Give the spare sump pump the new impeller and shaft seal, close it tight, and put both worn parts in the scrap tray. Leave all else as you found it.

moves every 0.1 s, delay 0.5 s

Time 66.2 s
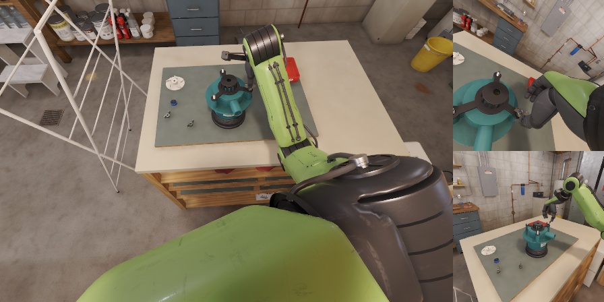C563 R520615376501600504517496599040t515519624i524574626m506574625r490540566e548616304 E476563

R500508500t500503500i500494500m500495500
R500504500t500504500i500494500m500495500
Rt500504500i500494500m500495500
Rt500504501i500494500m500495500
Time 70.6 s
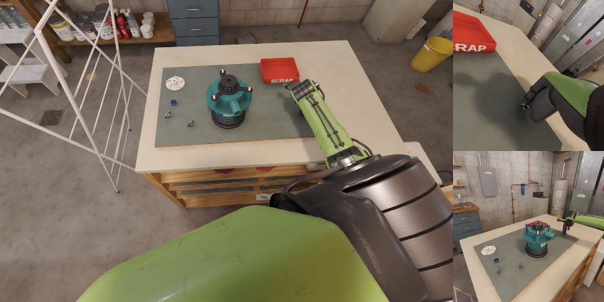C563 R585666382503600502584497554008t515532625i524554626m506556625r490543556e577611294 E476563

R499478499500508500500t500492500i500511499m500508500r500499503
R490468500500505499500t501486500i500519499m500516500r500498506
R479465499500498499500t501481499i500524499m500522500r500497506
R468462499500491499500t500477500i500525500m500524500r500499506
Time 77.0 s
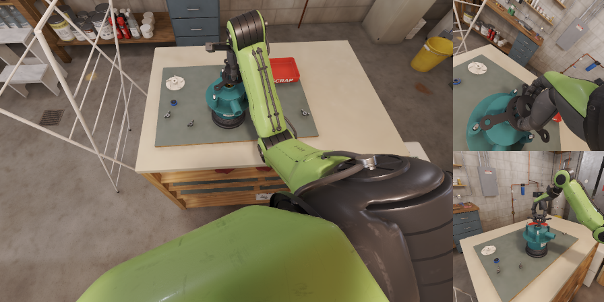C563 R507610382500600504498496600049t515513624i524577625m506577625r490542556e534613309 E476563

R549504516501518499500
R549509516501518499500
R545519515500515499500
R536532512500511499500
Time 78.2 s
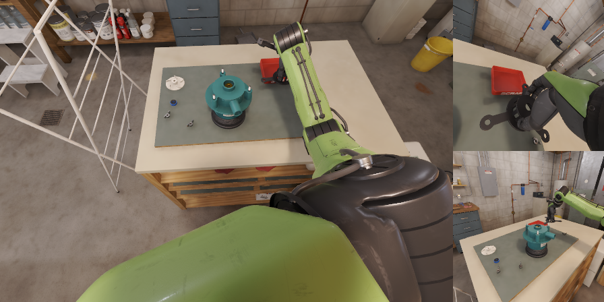C563 R556631400504600503555495583049t515513624i524577625m506577625r490542556e562606311 E476563

R500527500
R500517500500498501500
R500508500
R500503499
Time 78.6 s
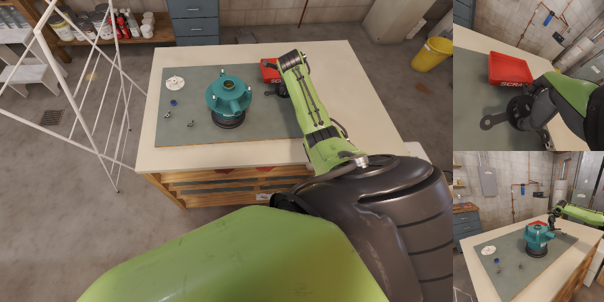C563 R563652402503600503555496583049t515513624i524577625m506577625r490542556e563608307 E476563

hold
hold
Rt501516498i499493499m500492498
Rt501500500i500499500m500499500
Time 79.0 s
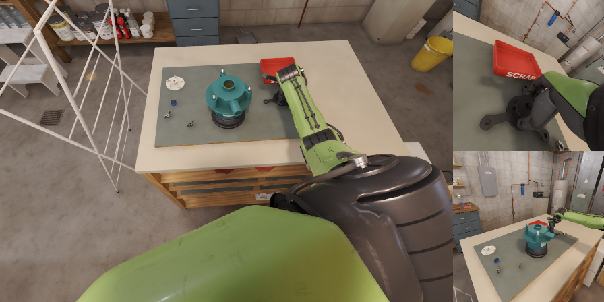C563 R563662402502600503552497586049t515513624i524577625m506577625r490542556e562610306 E476563

Rt500499500i500502500m500501500
R500498500t500498500i500503500m500503500
R500489500500502500500t500498500i500504500m500504500
R499478500500503500500t500494500i500508500m500507500r500499502
R493468498t500496500i500506500r500499505
R485463495500500499500t500499500r500499506
R476459491500498499500r500499506
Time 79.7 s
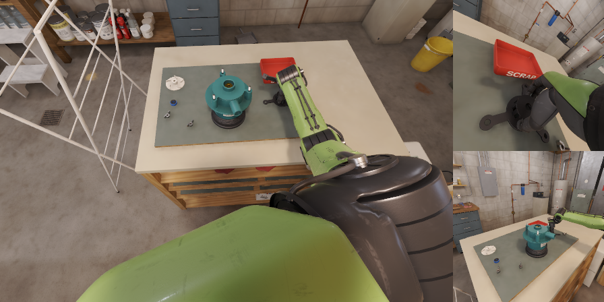C563 R563663402502600503552497586054t515510624i524579626m507579625r490542556e562610306 E476563

R470456489500495499500i499500500r500499505
R467455488500493499500t500501500
R466457489500493500500r500500502
R464458488499491500500
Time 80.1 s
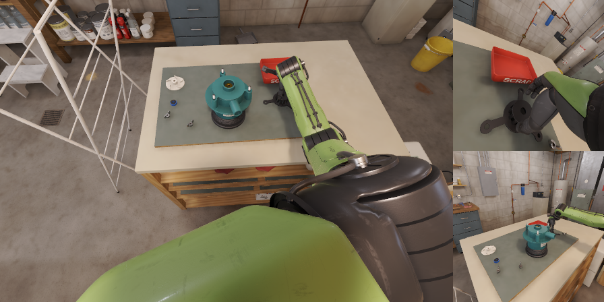C563 R561653402502600503554496584065t515506624i524586626m507586625r490541559e563609306 E476563

R462461487499489500500
R458467486499487500500
R454476484499485501500
R452486483499482501500
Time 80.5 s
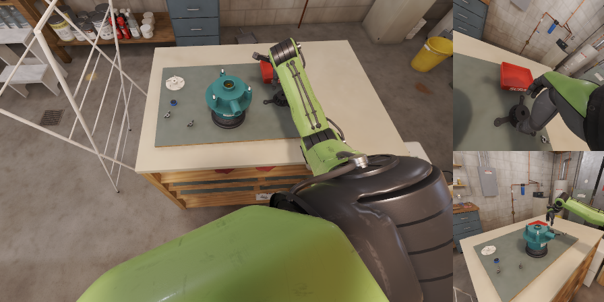C563 R549634397503600504548495588064t515507624i523586626m507586625r490540565e562610306 E476563

R451495483499481501500
R451499483500481501500
R452501483500481501500
R458503485499483501500
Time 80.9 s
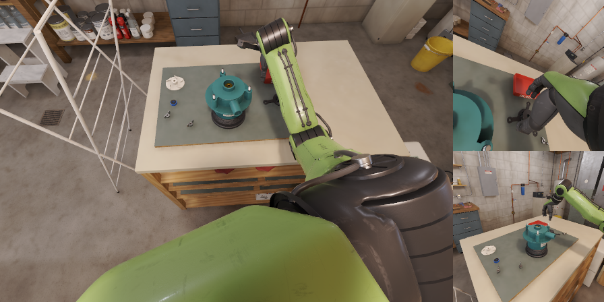C563 R533619391503600504532496595064t515507624i523586626m507586625r490540566e555610309 E476563

R466505488499486500500
R479504493500492501500
hold
R499500500
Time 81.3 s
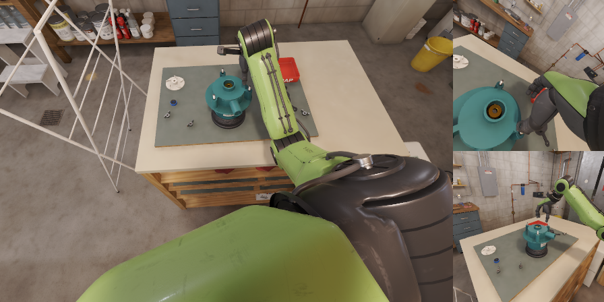C563 R513617384501600504506496600064t515507624i523586626m507586625r490540566e542613307 E476563

hold
R499501500t500504500i500496500m500496500
R499507501t500505500m500495500
R500513501t500505500i500496500m500495500
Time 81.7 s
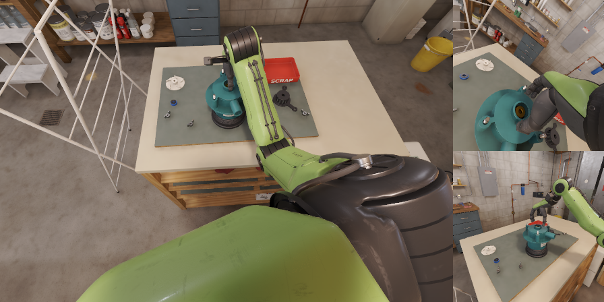C563 R502618380500600504489496599064t515507624i523586626m507586625r490540566e533616304 E476563

R500515501500499500500t500504500i500495500m500495500
R500512500t500504500m500495500
R500507500t500504500i500495500m500495500
Rt500504500i500495500m500495500
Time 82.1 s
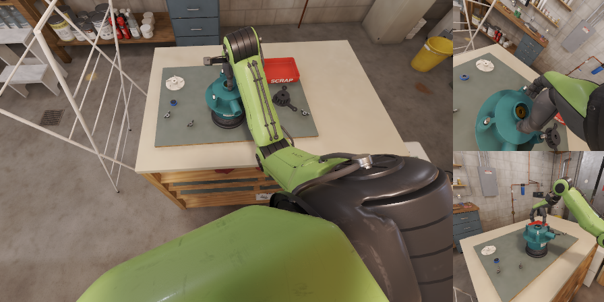C563 R501618380499600504490496599060t515509624i523584626m507584625r490540566e533616304 E476563

Rt500499500i500495500m500495500
R500500500i500494500m500495500
Ri500494500m500495500
Ri500494500m500500499
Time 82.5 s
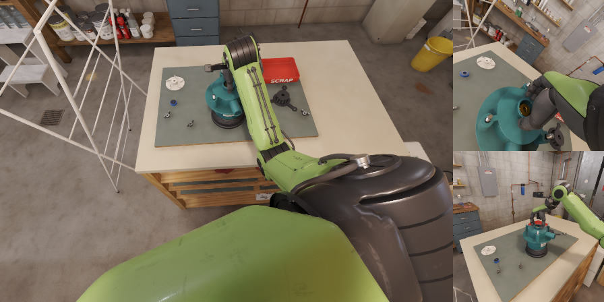C563 R502624380499600504489496599049t515514624i523578626m506578625r490540566e534618301 E476563

Rt500509499i500496499m500496499
Rt501526495i499489497m499489496r500500497
Rt503540488i498482494m499481493
Rt504541486i497479493m499480492r500500497
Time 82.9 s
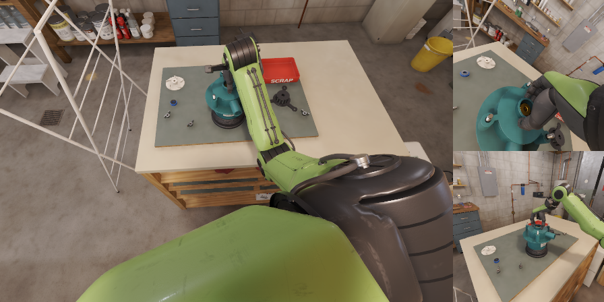C563 R502624380499600504489496599043t515514625i523572626m507572626r490540566e534618301 E476563

Rt504542485i497477492m499478491r500500497
hold
Rr500500497
Rr500501497
hold
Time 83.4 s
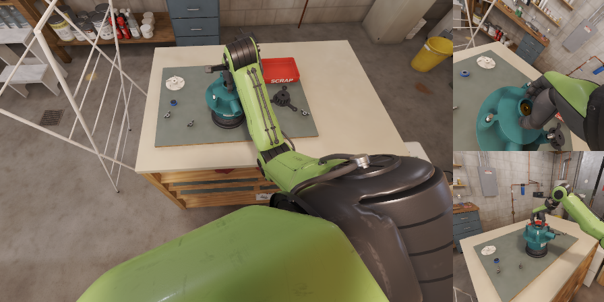C563 R502624380499600504489496599038t515517624i524570625m506571625r490540564e534618301 E476563

R500499500500500500500r500501498
R500498500
R501492500m500478491r500501498
R501484500
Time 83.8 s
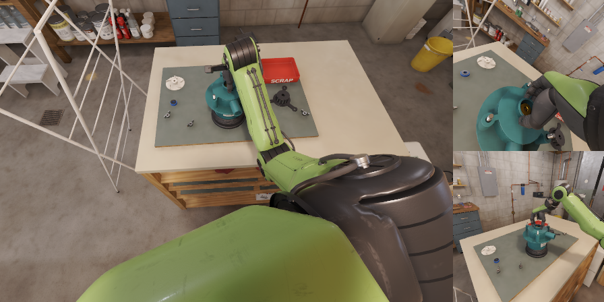C563 R501624380499600504489496599038t515518624i524570625m505571625r490540560e534618301 E476563

R500471500501501500500
R500461499500501500500
R500457500500501500500
R502460499500502500500
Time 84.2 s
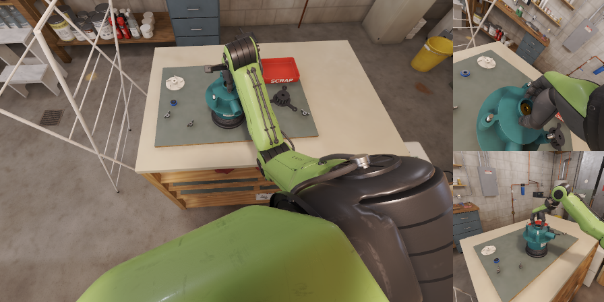C563 R501624380500600503489497599038t515518624i524570625m505571625r490542557e534618301 E476563

R514469497500506500500
R528479493500511499500
R539489490501515499500
R545495489503517499500
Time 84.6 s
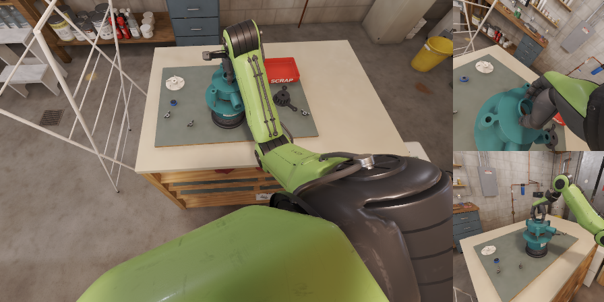C563 R501613380500600503490497599038t515517624i524569625m505571625r490542556e532615306 E476563

R548498488505517498500
R548498487507517497500
R548498487508516497500
R547499487507516497500
